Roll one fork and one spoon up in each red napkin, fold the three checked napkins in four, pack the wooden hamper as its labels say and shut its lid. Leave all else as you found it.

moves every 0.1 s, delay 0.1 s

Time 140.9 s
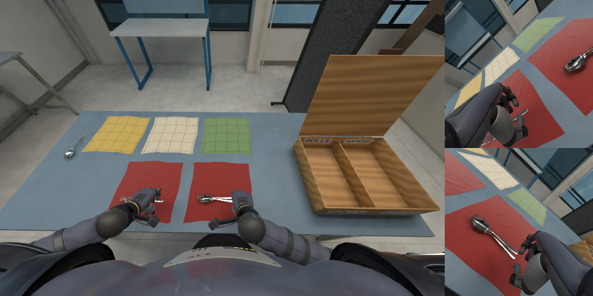C555 R518660291500600500495500600011t518529607i518565608m507544574r490540566l479539560e594625236 L436660294500600500488500401010t517471606i518435608m506457574r490460566l479461559e372582224 E500554

Rt502479517i500527517m498515537r499505532l502497516
Rt499468514i503531512m498547546r496535553l498515541
Rt500470505i504523503m499558532r498558545l493549543
Rt497482499i503512498m500538512r499555520l490563523
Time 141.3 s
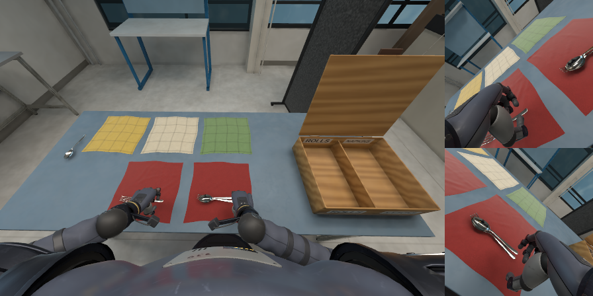C555 R518660291500600500495500600055t519507624i518593626m504561614r489547602l480537582e594625236 L436660294500600500488500401010t517471606i518435608m506457574r490460566l479461559e372582224 E500554

Rt497492498i502506498m500521500r501529502l495543502
Rr500514498l500521493
Rr500508499l501509495
Li500499501
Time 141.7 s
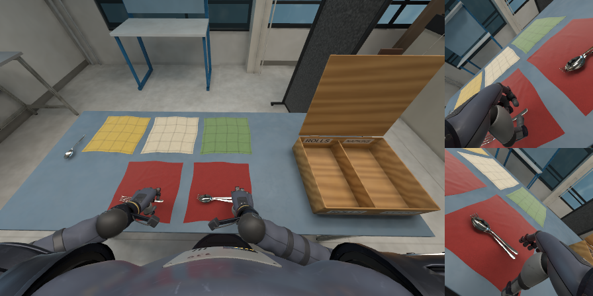C555 R518660291500600500495500600096t515489623i521605624m504605625r488602622l471599605e594625236 L436660294500600500488500401010t517471606i518435608m506457574r490460566l479461559e372582224 E500554

Rl500502499 Lt501505507i499493509m499499506r500500503l500500501
Rl500500501 Lt501518516i497479516m498491529r500502517l501504509
Rl500500501 Lt500531516i501467514m498463546r497482545l500495534
Lt499532509i503470506m498441540r496444551l496465547
